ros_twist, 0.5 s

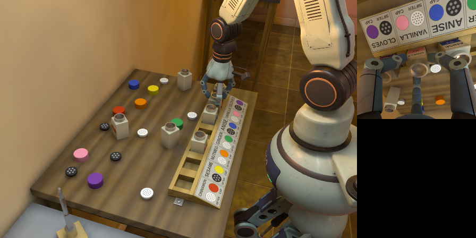R 238 -216 926, 0 0 -100, 86 51 0, 44, tips 0 -29 146, 26 15 146, -26 16 146. Base. Camera 351 750 1570, 1 -79 -61, -100 -5 4

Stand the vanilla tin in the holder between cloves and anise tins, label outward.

twist: {linear: {x: 0.000, y: 0.000, z: 0.009}, angular: {x: 0.00, y: 0.00, z: 0.00}}
gripper: {position: 0.064}
thumb: {thumb_x: 0.000, thumb_y: -0.060, thumb_z: 0.013}
index: {index_x: 0.061, index_y: 0.037, index_z: 0.018}
middle: {middle_x: -0.062, middle_y: 0.037, middle_z: 0.019}
cmd_vel: {linear: {x: 0.000, y: 0.000}, angular: {z: 0.000}}
